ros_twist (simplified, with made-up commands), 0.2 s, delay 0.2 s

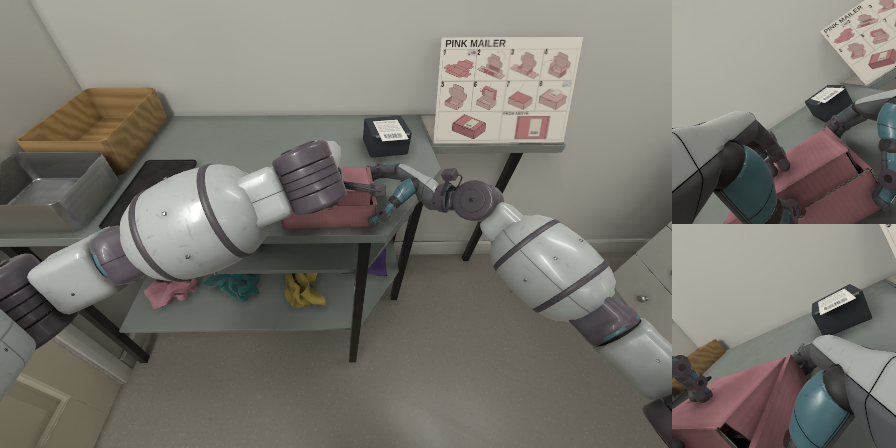R 807 -79 34, -2 89 -45, 100 4 2, 119, tips 21 -25 145, 30 139 147, 6 135 153. L 751 18 103, 34 1 -94, -94 -3 -34, 42, tips 21 -27 153, 30 -88 154, 5 -91 155. Base. Head 0 46. Camera 230 0 526, 70 0 -72, 0 -100 0

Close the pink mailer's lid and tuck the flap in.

right_twist: {linear: {x: 0.000, y: 0.000, z: 0.000}, angular: {x: 0.00, y: 0.00, z: 0.00}}
right_gripper: {position: 0.119}
right_thumb: {thumb_x: -0.008, thumb_y: -0.008, thumb_z: -0.006}
right_index: {index_x: 0.000, index_y: 0.003, index_z: -0.007}
right_middle: {middle_x: 0.001, middle_y: 0.004, middle_z: -0.005}
left_twist: {linear: {x: -0.009, y: -0.001, z: -0.010}, angular: {x: -0.04, y: 0.44, z: -0.01}}
left_gripper: {position: 0.044}
left_thumb: {thumb_x: 0.000, thumb_y: 0.008, thumb_z: -0.004}
left_index: {index_x: 0.000, index_y: -0.006, index_z: 0.000}
left_middle: {middle_x: 0.000, middle_y: 0.000, middle_z: 0.005}
cmd_vel: {linear: {x: 0.000, y: 0.000}, angular: {z: 0.00}}
head: {pan: 0.00, tilt: 0.00}
